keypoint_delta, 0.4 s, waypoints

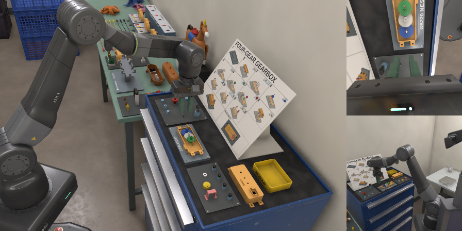R 86 679 899, 0 100 -1, -95 0 -31, 21. Base. Camera 771, 4 62 78, 100 -6 0

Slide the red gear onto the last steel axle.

R469515640500500502500500502 B500500500
